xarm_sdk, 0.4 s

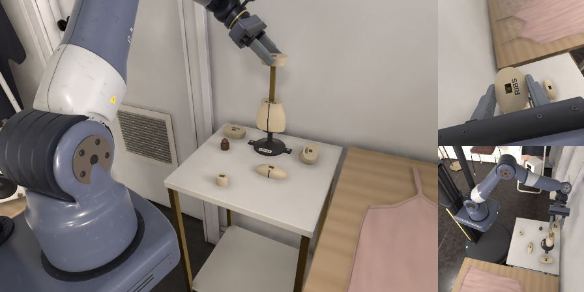R 630 10 284, 15 -74 -66, -98 -20 1, 49. Base. Camera -46 -388 507, 63 57 -54, 64 -76 -5
arm.set_servo_cartesian([630.0, 10.5, 283.6, 179.5, -48.9, -78.2])
arm.set_gripper_position(381)
base.move(0.0, 0.0, 0.0)

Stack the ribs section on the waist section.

arm.set_servo_cartesian([630.1, 10.1, 223.0, 179.6, -48.8, -78.3])
arm.set_gripper_position(351)
base.move(0.0, -0.1, 0.0)
